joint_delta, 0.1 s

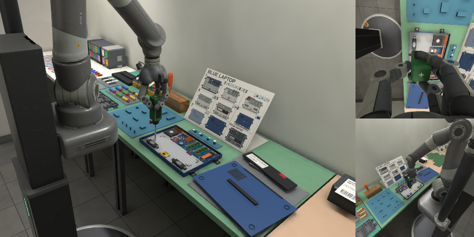R joints -50 -9 -44 142 -19 47 -2, 379 30 226, 6 3 -100, 100 3 7, 35, tips 0 -18 174, 30 13 175, 0 40 178, -30 -7 171. Torso joints 785. Base. Camera -224 -868 737, 56 68 -47, 79 -61 5

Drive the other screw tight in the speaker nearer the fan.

R513504485502498496479485t500531482i500488495m500468492r500500500 B500500500
